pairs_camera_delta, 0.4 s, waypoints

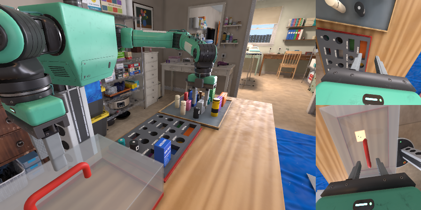R -201 97 286, 2 92 39, -85 -20 50, 46. L 187 -13 680, 1 92 38, 83 21 -52, 40. Camera 608, -1 -92 -39

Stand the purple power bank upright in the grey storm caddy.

R: position x=+0 y=+0 z=+0 rotation rx=-0.1 ry=+0.0 rz=+0.0 | L: position x=+94 y=-40 z=+113 rotation rx=+0.1 ry=+1.5 rz=+0.2
